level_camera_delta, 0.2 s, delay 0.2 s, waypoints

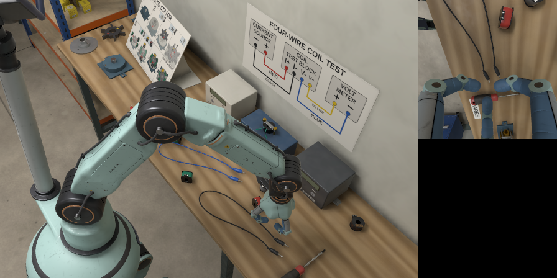R 184 1039 541, -1 100 1, 100 1 -2, 25, tips 0 -21 133, 18 10 132, -18 10 132. Base. Camera 1173, 0 77 64, 100 0 0

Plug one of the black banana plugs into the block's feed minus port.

R521552484499509498501t500500500i500500500m500500500 B500500500
